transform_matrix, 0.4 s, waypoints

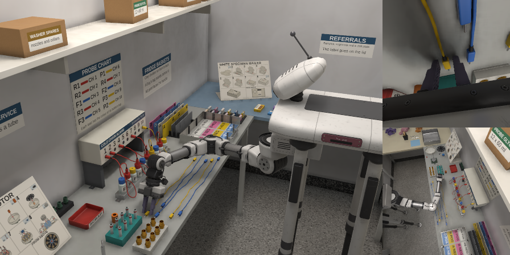R 720 290 865, 2 42 -91, -100 3 0, 26. Base. Camera 18 1495 1934, 34 -84 -43, -93 -38 0
matrix: -0.031 -0.999 0.016 0.720 -0.905 0.035 0.423 0.290 -0.423 -0.001 -0.906 0.865; gripper: 0.026
base: 0.000 0.000 0.000

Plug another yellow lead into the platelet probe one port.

matrix: -0.031 -0.999 0.015 0.720 -0.905 0.035 0.423 0.290 -0.423 -0.001 -0.906 0.863; gripper: 0.003
